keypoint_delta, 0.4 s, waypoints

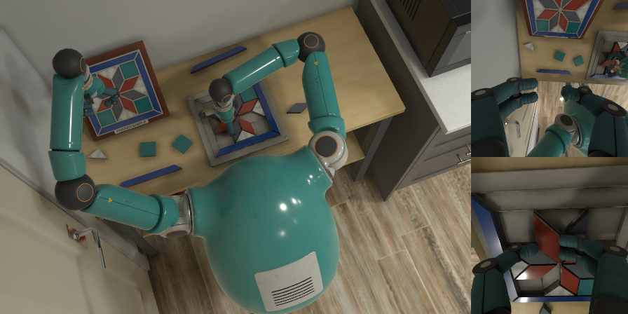R -131 1621 749, 0 100 -1, -35 1 94, 28, tips 0 -25 129, 12 21 131, -12 21 130. L -454 1281 650, 0 100 1, 94 0 34, 32, tips 0 25 129, 12 -24 131, -12 -24 131. Base. Camera 1649, -6 93 36, 100 6 0

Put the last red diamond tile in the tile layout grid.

R500503500495501514505501487t500503499i500498499m500498499 L500500500496500498504500501t500500500i500500500m500500500
